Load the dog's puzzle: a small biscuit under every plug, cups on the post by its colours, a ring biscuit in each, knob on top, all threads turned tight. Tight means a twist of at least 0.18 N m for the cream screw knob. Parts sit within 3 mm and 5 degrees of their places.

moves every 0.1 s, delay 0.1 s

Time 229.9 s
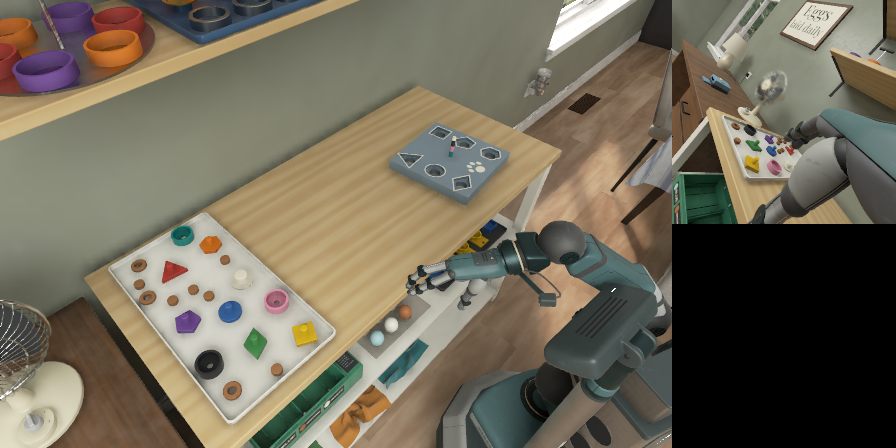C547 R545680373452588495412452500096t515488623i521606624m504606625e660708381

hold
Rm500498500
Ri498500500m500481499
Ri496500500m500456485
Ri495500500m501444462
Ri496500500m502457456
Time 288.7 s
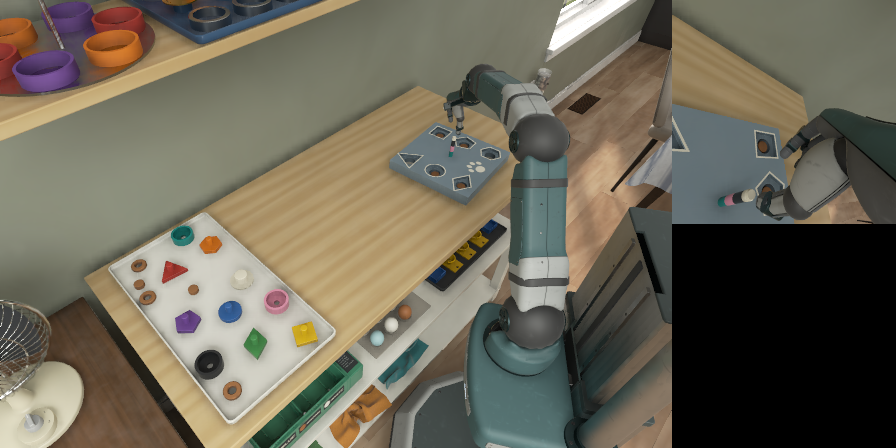C547 R582692535511599503481499598031t515515624i515579626m506544574e589623419

R454501468499493501500
R454503467499492501500
R454503468500492501500
R453504467500492501500
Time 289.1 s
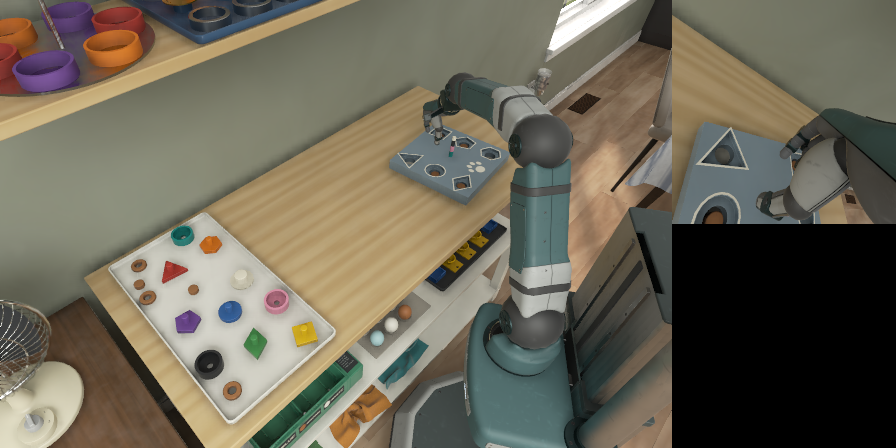C547 R563691521509600503470500595031t515515624i515578626m506544574e585617408

R453504467499492501500
R453504467499491501500
R454504467499491501500
R454504467499491501500
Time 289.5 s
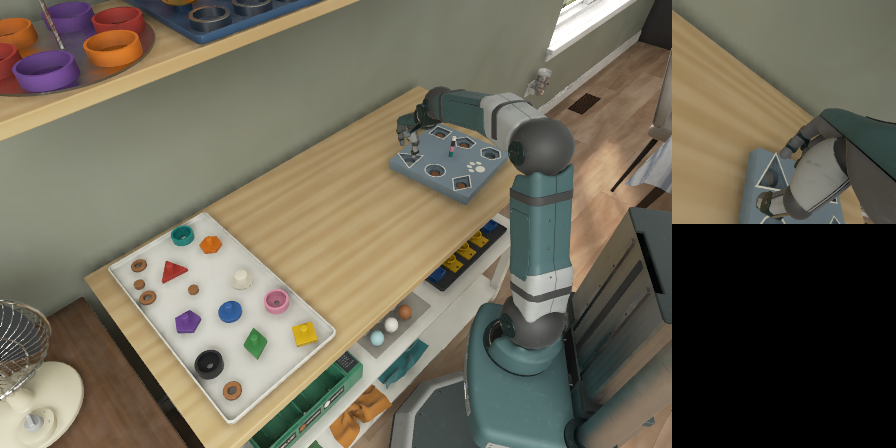C547 R544693507508600504458499591031t515515624i515578626m506544574e581613400

R453504467499490501500
R452504467499490501500
R453504467499490501500
R453504466499490501500
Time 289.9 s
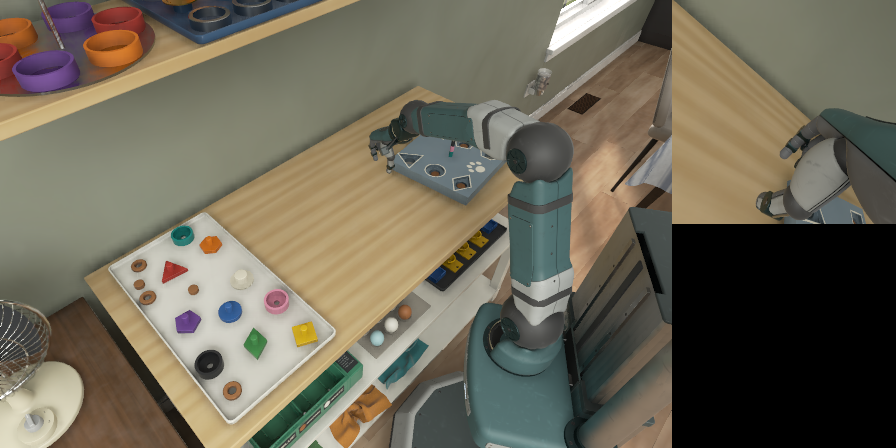C547 R525695493506600504446500584031t515515624i515578626m506544574e578612395

R453504467499490501500
R453504467499490501500
R453504466499490501500
R454504466499490501500
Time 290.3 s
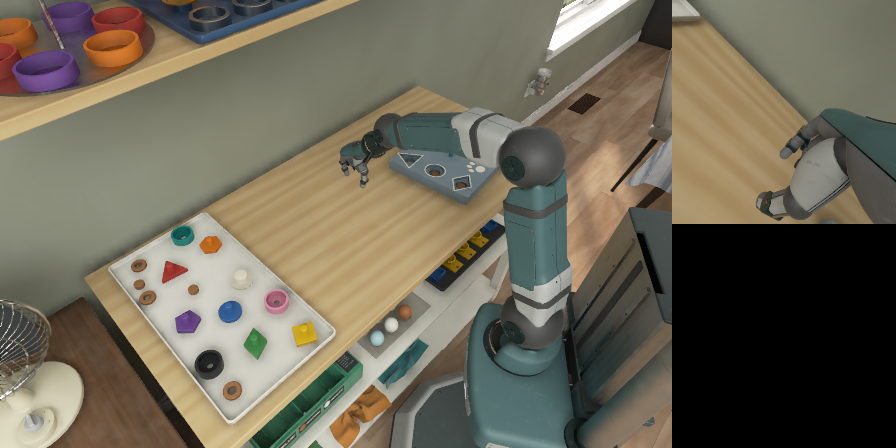C547 R505697479505600504434500575031t515515624i515578626m506544574e574612392

R453504466499490501500
R453504466499490501500
R454504465499491501500
R454504466499491501500
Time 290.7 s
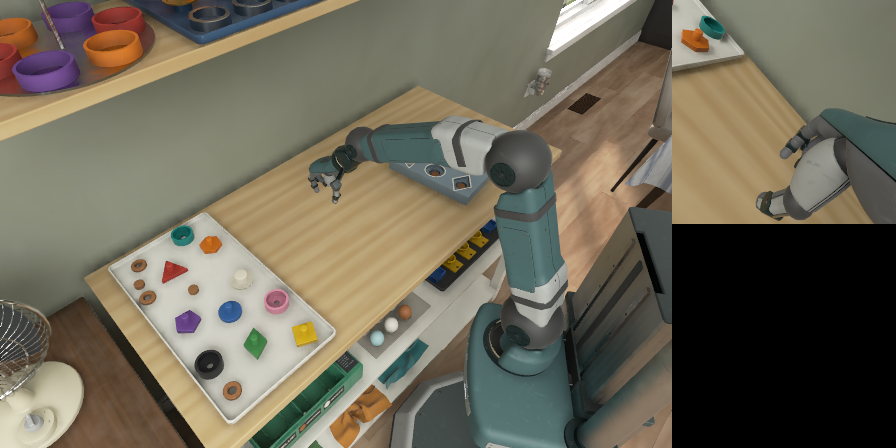C547 R486698465503600504423500564031t515515624i515578626m506544574e568613391

R454504466499491501500
R453504466499491501500
R454504466500491501500
R454504466500491501500
